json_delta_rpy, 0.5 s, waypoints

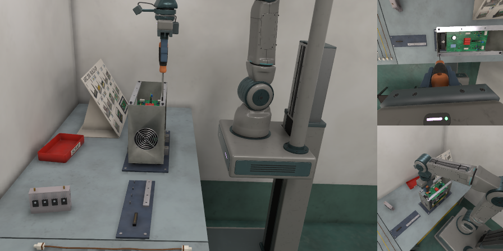R 412 109 418, 0 0 -100, 5 -100 0, 31. Base. Camera 388 1250 639, -6 -92 -38, -100 4 6

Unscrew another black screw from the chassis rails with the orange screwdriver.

{"arm": {"position": {"x": -0.1, "y": 0.3, "z": -0.3}, "rotation": {"roll": -0.1, "pitch": 0.0, "yaw": -56.3}, "grip": 0.20}, "base": {"forward": 0.0, "left": 0.0, "turn_left": -0.1}}
